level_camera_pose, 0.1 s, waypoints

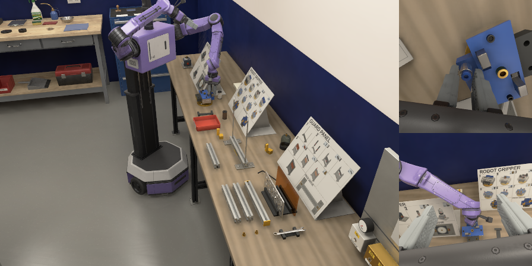R -49 579 2099, 79 57 23, 28 0 -96, 94. L 73 1056 2140, 0 100 0, -92 -1 39, 23. Base. Camera 1138, -1 54 84, 100 2 0
R488645775579557523528500404094 L518764785500600500408499539023 B500500500

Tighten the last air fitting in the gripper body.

R488645775579557522527500404094 L517764785499600500405499470023
